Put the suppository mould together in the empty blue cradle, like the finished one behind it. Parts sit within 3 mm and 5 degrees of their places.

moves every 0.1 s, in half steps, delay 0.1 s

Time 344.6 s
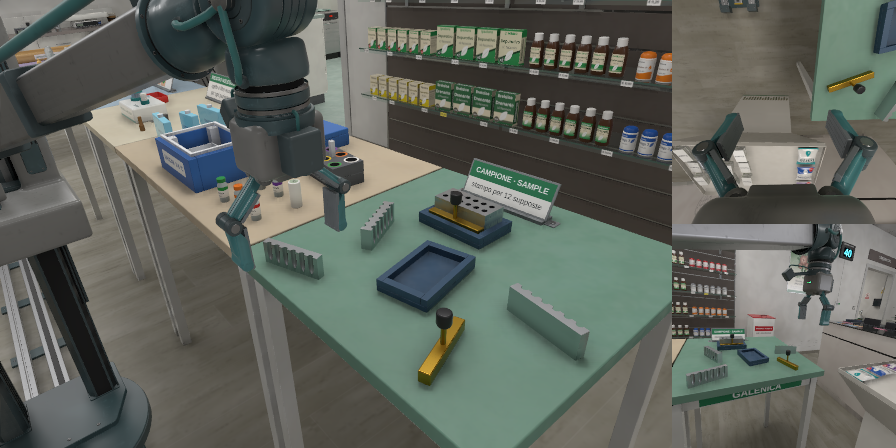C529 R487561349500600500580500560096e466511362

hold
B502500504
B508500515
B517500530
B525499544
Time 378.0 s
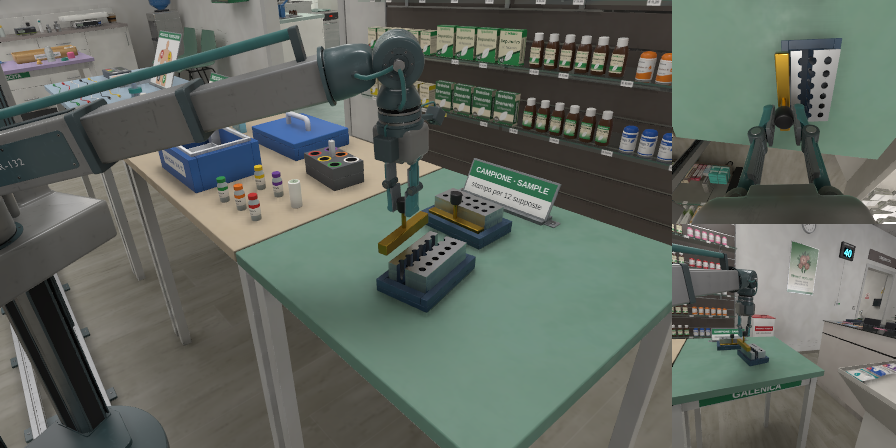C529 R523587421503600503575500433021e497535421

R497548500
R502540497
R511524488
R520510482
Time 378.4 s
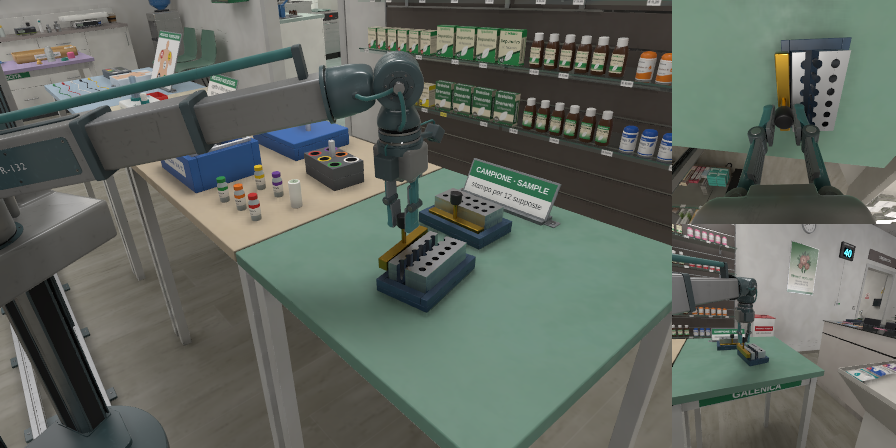C529 R523595420503600503575500433021e497541421

R522500479
R520502482
R511508491
R503512495
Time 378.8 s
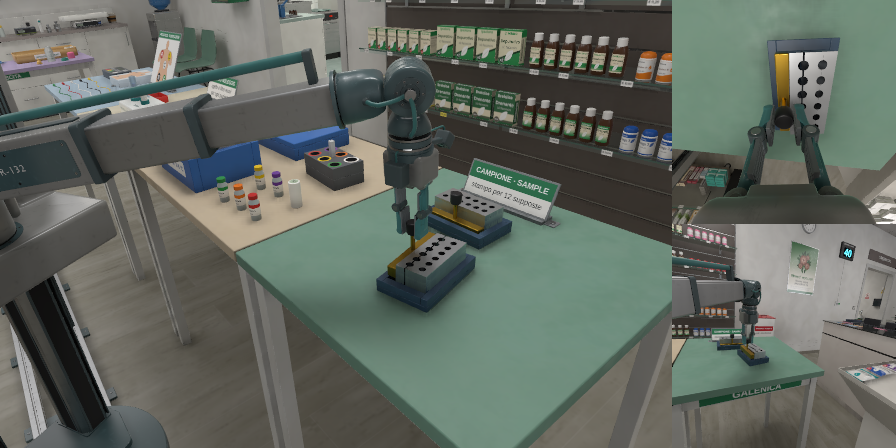C529 R527596417503600504575500433021e500543418

R496508495
R496506495
R497508498
R500512500499500502500
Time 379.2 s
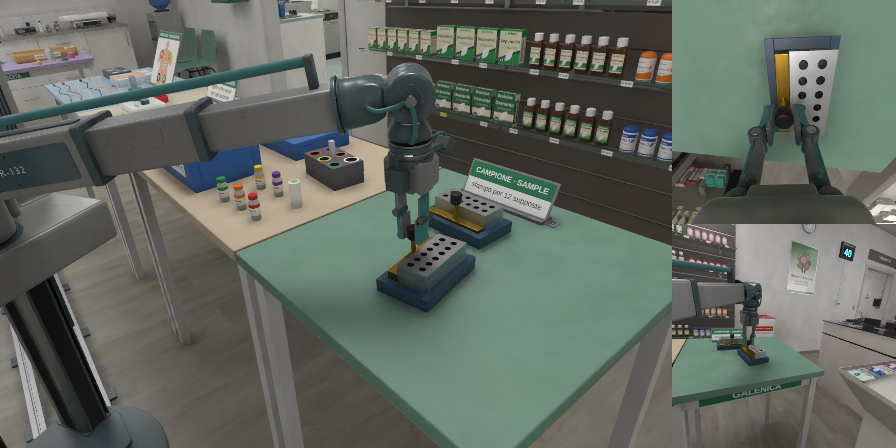C529 R527598417503600504575500433021e500545417

R502514504494500505500
R504512505493500507500
R504506505494500505500
hold
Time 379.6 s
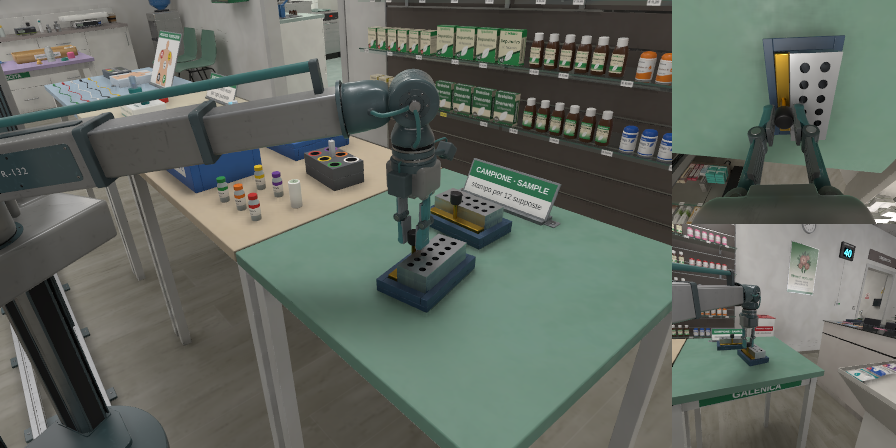C529 R527601417501600501575500433021e502547419

hold
hold
R500500500500500500515
hold
hold
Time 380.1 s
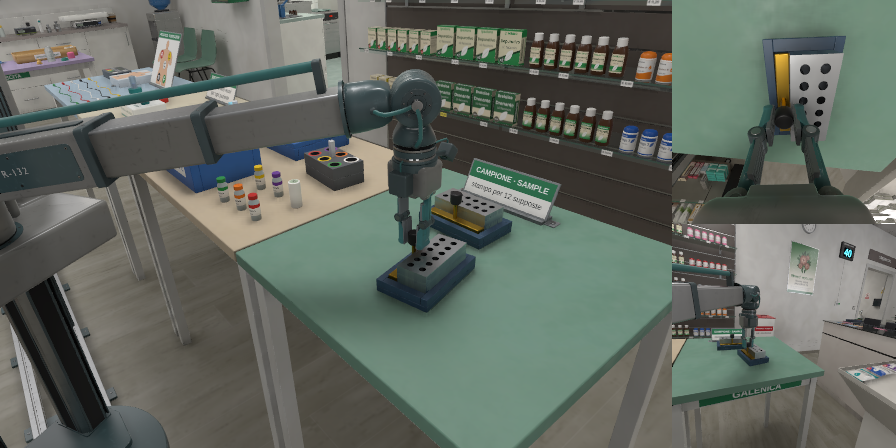C529 R527601417500600500575500433021e503547419

hold
hold
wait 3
R500476500500500500534
R500450500
